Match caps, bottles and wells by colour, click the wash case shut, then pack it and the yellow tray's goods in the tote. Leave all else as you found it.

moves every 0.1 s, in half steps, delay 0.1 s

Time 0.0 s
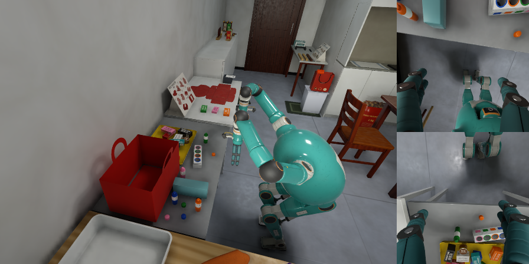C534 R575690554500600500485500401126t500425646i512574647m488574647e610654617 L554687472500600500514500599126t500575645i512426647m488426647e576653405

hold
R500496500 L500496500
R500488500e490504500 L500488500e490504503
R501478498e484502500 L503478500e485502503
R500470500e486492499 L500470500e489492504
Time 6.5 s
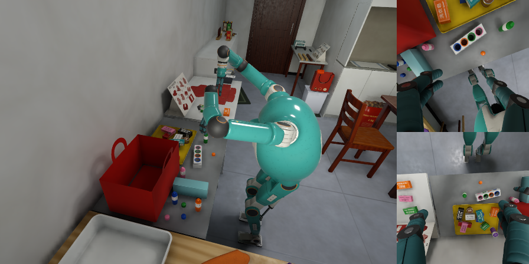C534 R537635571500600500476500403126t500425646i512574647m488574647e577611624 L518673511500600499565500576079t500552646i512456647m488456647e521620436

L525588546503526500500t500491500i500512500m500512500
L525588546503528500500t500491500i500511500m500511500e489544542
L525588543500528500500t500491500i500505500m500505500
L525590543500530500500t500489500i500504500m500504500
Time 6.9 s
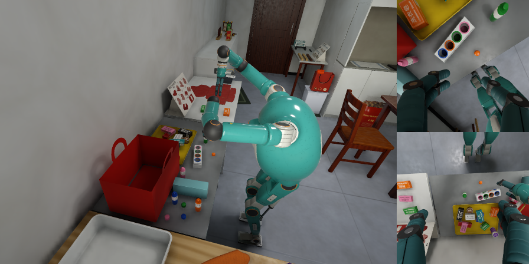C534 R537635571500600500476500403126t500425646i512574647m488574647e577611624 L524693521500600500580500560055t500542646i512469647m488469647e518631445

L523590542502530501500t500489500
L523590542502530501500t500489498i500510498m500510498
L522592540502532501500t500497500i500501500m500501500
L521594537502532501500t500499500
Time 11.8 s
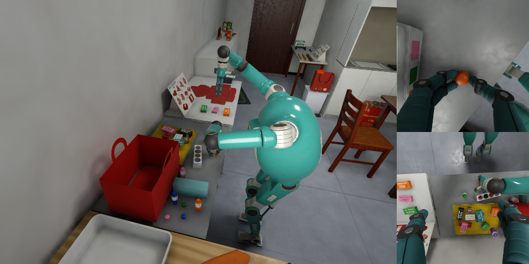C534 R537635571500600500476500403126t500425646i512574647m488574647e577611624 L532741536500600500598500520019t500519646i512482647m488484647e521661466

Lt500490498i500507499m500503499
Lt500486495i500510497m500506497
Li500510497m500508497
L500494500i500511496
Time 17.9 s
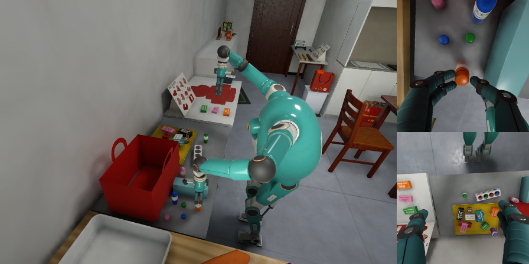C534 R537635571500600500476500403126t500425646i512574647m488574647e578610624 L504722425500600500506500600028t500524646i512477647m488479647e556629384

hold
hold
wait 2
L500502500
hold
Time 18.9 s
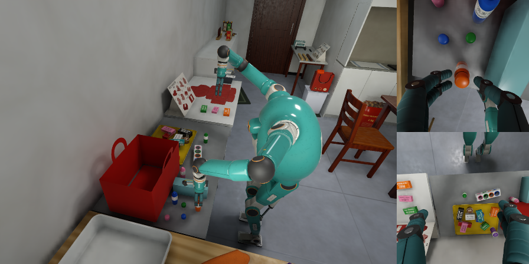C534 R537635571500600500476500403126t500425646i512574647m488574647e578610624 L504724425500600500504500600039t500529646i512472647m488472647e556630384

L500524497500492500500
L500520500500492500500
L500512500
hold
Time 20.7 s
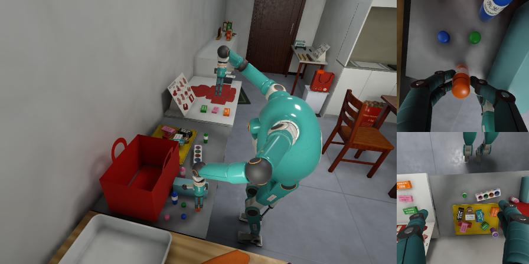C534 R537635571500600500476500403126t500425646i512574647m488574647e578610624 L504729424500600500498500600022t500519645i512479647m488480646e554633385

L499456514t500486495m500511497
L499440530t500485494i500512496m500511496
L498428544m500512496
L499422556
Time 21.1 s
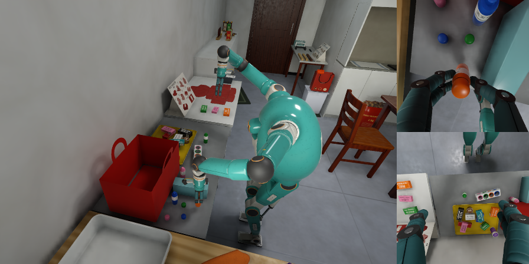C534 R537635571500600500476500403126t500425646i512574647m488574647e578610624 L504720428500600500498500600022t500519645i512479647m488480646e555630385

L498422563
L499426568
L499438578
L498454588e452500538
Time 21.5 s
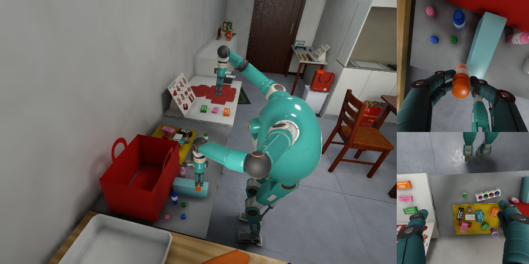C534 R537635571500600500476500403126t500425646i512574647m488574647e578610624 L504703441500600500498500600022t500519645i512479647m488480646e552627387

L498470596e444502548
L498484598e442510553
L498496601e440514562
L498506601e441516571
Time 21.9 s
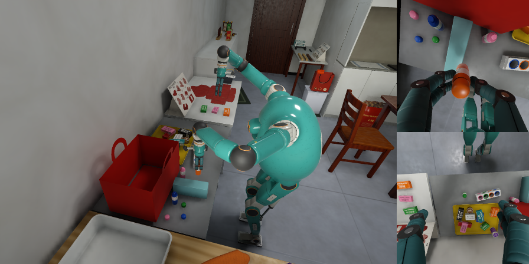C534 R537635571500600500476500403126t500425646i512574647m488574647e578610624 L503696462500600500498500600022t500519645i512479647m488480646e540628398

L498514601503500500500
L498516601
L500522600
L500522600
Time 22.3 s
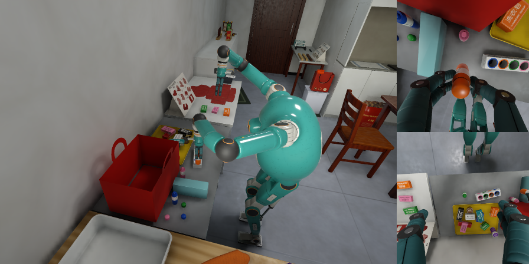C534 R537635571500600500476500403126t500425646i512574647m488574647e578610624 L503698484501600501498499600022t500519645i512479647m488480646e528632414

L498524598
L499526597
L501532595
L500538592
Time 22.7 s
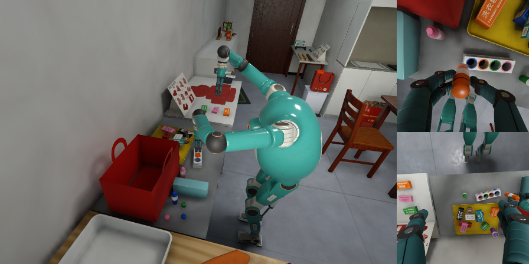C534 R537635571500600500476500403126t500425646i512574647m488574647e578610624 L503704506501600500498500600022t500519645i512479647m488480646e520638434

L499542571
L499546546
L501534521
L499514507
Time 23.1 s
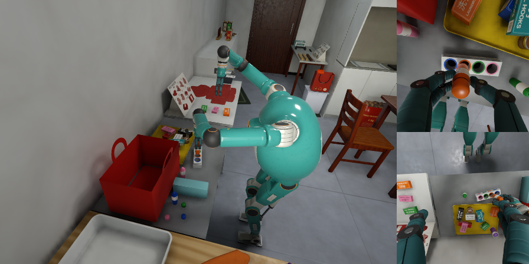C534 R537635572500600500476500403126t500425646i512574647m488574647e578610624 L503713522500600500498500600022t500519645i512479647m488480646e518644450

L500504500
hold
hold
hold
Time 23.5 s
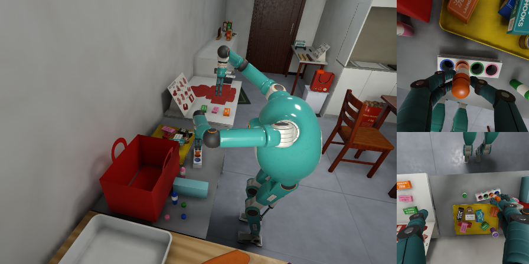C534 R537635571500600500476500403126t500425646i512574647m488574647e578610624 L503715523500600501498499600022t500519645i512479647m488480646e518646450

L500500500
L502504501497500500500e499494507
L502510501
L503510502497500500500
L503510502496500502500
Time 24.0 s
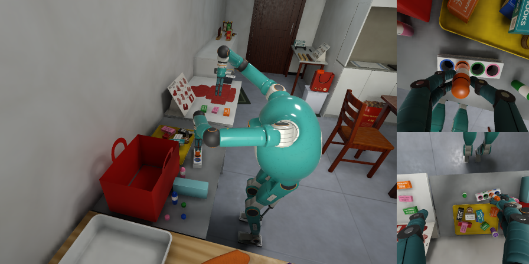C534 R537635572500600500476500403126t500425646i512574647m488574647e578610624 L503717523500600499498501600022t500519645i512479647m488480646e518645451

L502510501496500502500
L503510500
L503510500
L502512501
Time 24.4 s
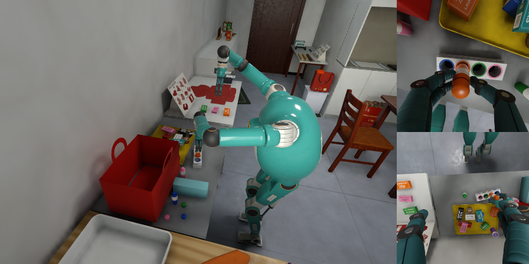C534 R537635572500600500476500403126t500425646i512574647m488574647e578610624 L503719523499600497498503600022t500519645i512479647m488480646e518646453

L500512500
L500510500
L500510500
L500510500
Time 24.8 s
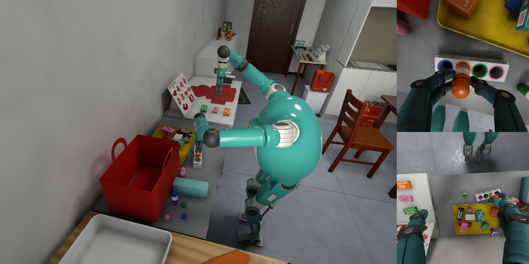C534 R537635571500600500476500403126t500425646i512574647m488574647e578610624 L503721523499600497498503600022t500519645i512479647m488480646e518648453

L500510500
L500510500
L500512500
L500512500
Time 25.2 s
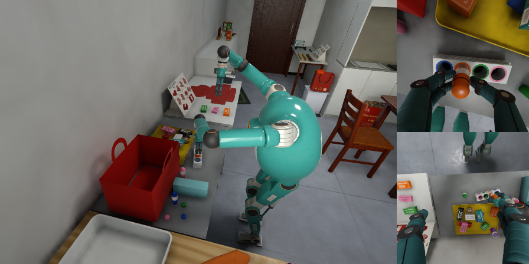C534 R537635571500600500476500403126t500425646i512574647m488574647e578610624 L503724523499600497498503600022t500519645i512479647m488480646e519649454

L500512500
L500510500
L500510500
L500510500
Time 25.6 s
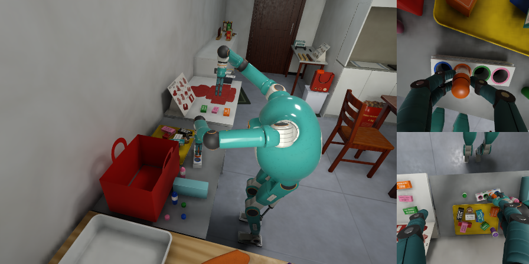C534 R537635571500600500476500403126t500425646i512574647m488574647e578610624 L503726523499600497498503600022t500519645i512479647m488480646e519650454

L502512501t500486495i500513496
L502512501
L500510500
L501514498
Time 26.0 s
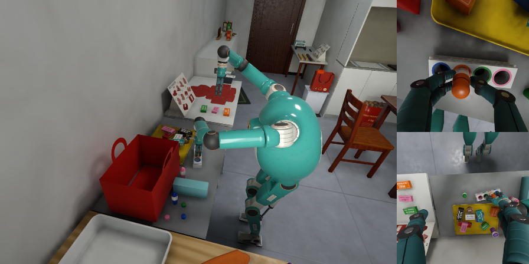C534 R537635571500600500476500403126t500425646i512574647m488574647e578610624 L503728523499600497498503600022t500519645i512480646m488480646e519652454

L500500500
hold
hold
hold
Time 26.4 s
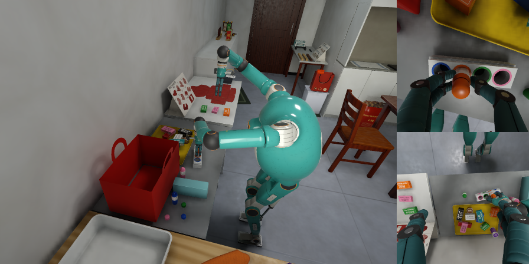C534 R536636572501600500476500403126t500425646i512574647m488574647e578610624 L503728523499600497498503600021t500519645i512480646m488480646e519652455

hold
hold
R518506517e529488518 L501500498t500490497i500509497m500508497
R539516534e562478537 Lt500497499i500503499m500502499
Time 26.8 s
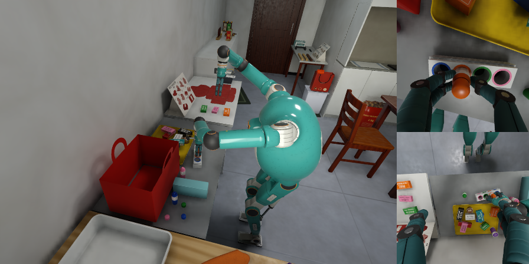C534 R537636572500600500476500403126t500425646i512574647m488574647e578610624 L503728523499600497498503600022t500519645i512480646m488480646e519652455

R560524550e591476550 Lt500501500i500499500m500499500
R572528563e606490554 Lt500502500i500498500m500498500
R579532568e608510553 L500500500t500503500i500497500m500497500
R579532568e612516546 L500498500t500505500i500496500m500496500
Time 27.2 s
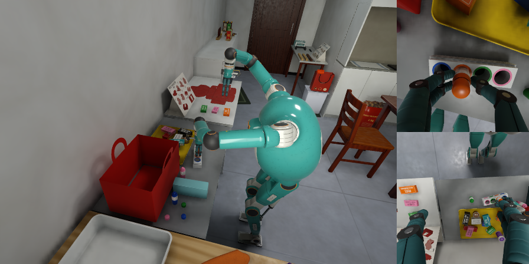C534 R551641584500600500476500403126t500425646i512574647m488574647e596606634 L503728523499600497498503600026t500522646i512478647m488478646e519652454

R579534568 L500488500t500507500i500494500m500493500
R576530566 L499470502i500496500m500495500
R562524554 L498450499
R546518539 L497436490
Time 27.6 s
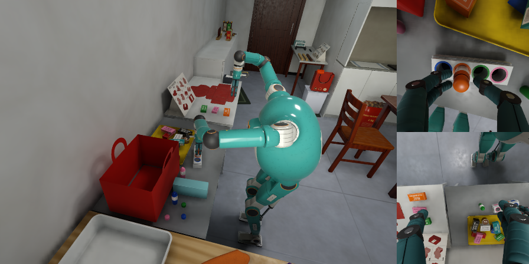C534 R568648598500600500476500403126t500425646i512574647m488574647e622610642 L504724523499600497498503600039t500528646i512472647m488472646e519650454

R524510522 L490432464
R506504505 L486444435
L482460414498502499500
L482478404498508499500
